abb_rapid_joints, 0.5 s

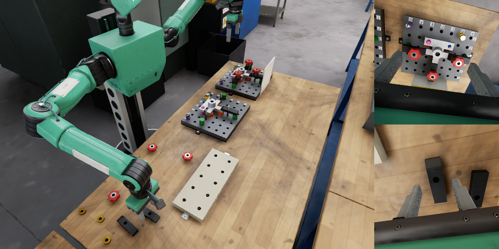R joints 106 54 -120 75 -76 77 8, 666 -479 39, 0 0 -100, 15 -99 0, 52. L joints 12 114 10 117 122 -98 39, 386 452 286, 0 0 -100, -18 98 0, 110. Torso joints 568. Base. Camera 1070 -683 824, -50 54 -67, 75 66 -4
T_ROB_R: MoveAbsJ [106.5,54.0,-120.1,74.6,-75.8,76.9,7.8], vmax, fine, tool0;
T_ROB_R: g_MoveTo 51.7;
T_ROB_L: MoveAbsJ [12.1,114.2,9.6,117.0,121.8,-97.5,39.0], vmax, fine, tool0;
T_ROB_L: g_MoveTo 110.0;
Set_torso [567.8];
Set_base [0.0,0.0,0.0];

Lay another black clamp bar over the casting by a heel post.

T_ROB_R: MoveAbsJ [104.6,54.2,-120.1,75.1,-76.8,74.4,8.2], vmax, fine, tool0;
T_ROB_R: g_MoveTo 38.7;
Set_base [0.1,-0.2,0.0];
